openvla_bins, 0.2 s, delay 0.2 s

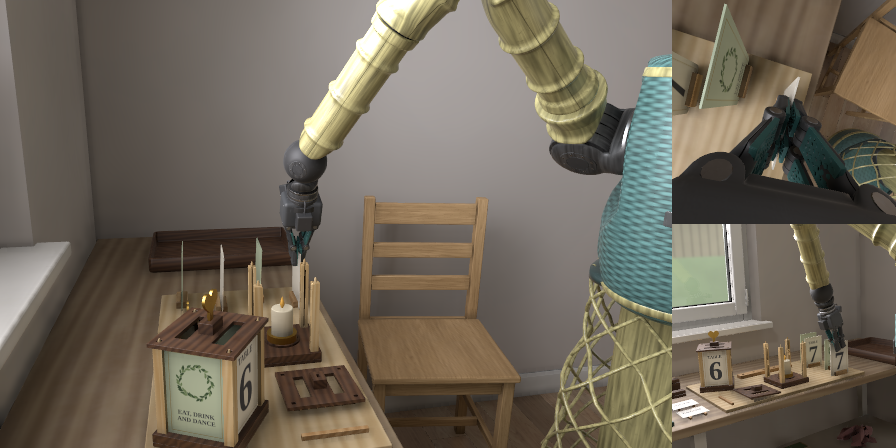R -86 64 1255, -11 82 56, 97 -3 24, 1. Base. Camera 1275, 3 -96 -26

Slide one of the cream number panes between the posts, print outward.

128 111 123 128 128 128 1 128 128 128
